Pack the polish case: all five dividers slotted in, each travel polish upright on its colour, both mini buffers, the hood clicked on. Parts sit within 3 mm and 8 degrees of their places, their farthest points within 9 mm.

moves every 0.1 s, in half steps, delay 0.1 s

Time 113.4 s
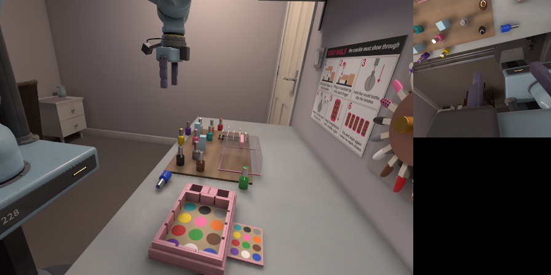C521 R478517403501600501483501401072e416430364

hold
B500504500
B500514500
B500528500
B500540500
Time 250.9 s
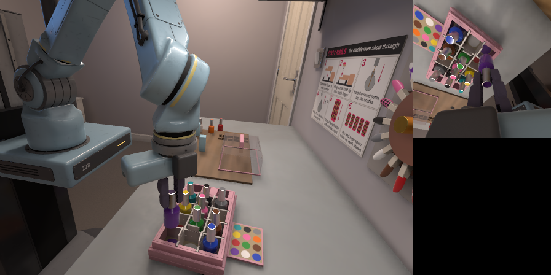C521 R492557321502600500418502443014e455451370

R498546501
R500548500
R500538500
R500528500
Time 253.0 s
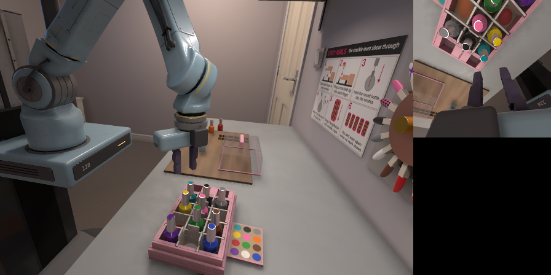C521 R496557353503600499418502443028e454446388

R514500610e495498572
R513500608e492498569
R513500606
R515500608501498502500
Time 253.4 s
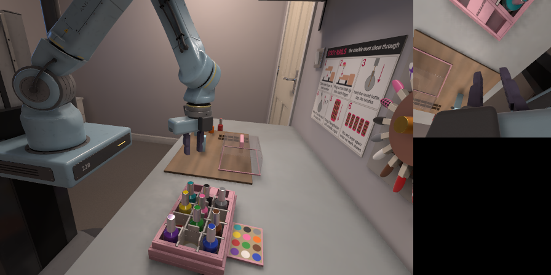C521 R499557377503600499418502443028e453444403

R516500610
R513500608
R513500608
R513500608
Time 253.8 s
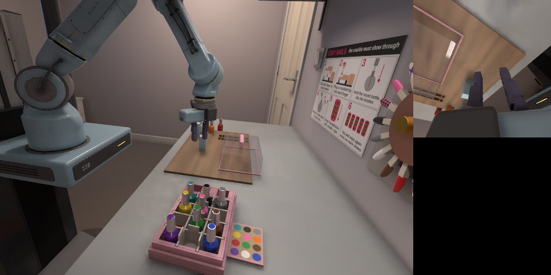C521 R502557402502600499419501442028e450445418

R513502608
R513500608
R515500608501500502500
R516500610
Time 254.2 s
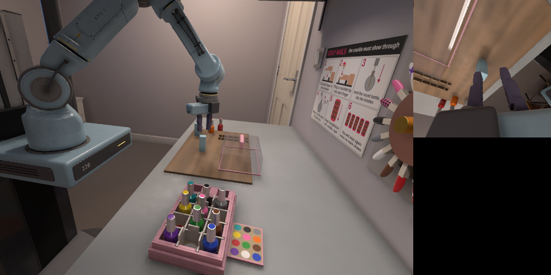C521 R505557425501600499418501442028e448448431

R513502608
R513500608
R513500608
R514502610e491538558
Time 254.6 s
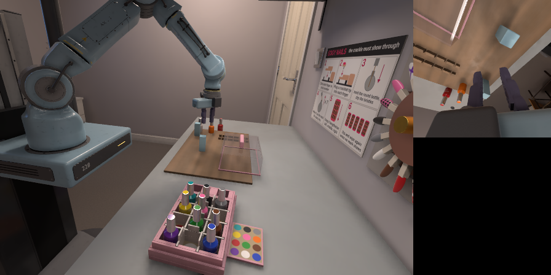C521 R508557449501600499418500442028e445454444

R515502608
R515500608
R515502606
R512508596
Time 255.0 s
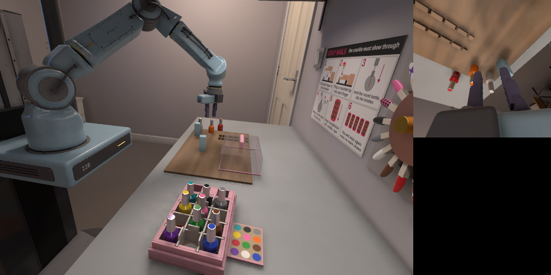C521 R512557473500600499418500442028e444463455

R510514580
R507520548
R503524524
R502516508
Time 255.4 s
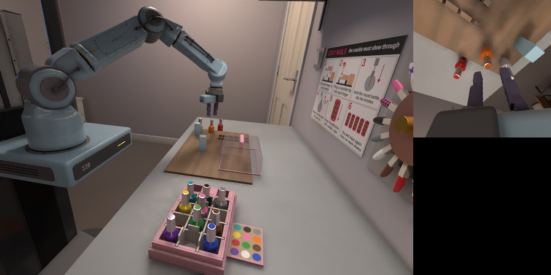C521 R513561488500600499418500442028e445472463

R501506502
hold
hold
R499508498
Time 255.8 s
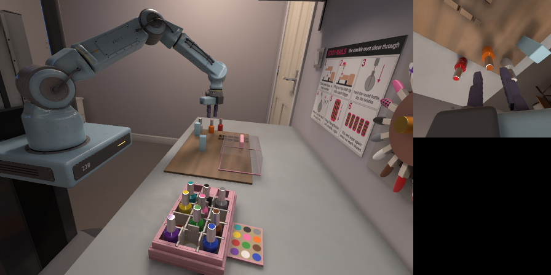C521 R513562488500600500418500442028e446473463

R499518498
R499526496
R497530497
R495526497
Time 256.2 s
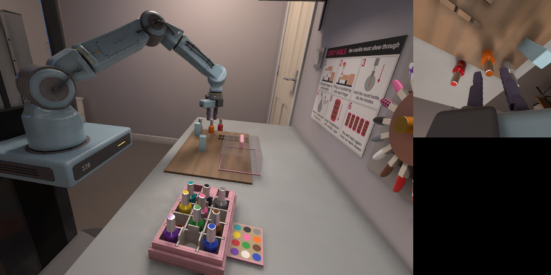C521 R513567488500600500418500442028e446475464

R495520497
R498512499
hold
hold
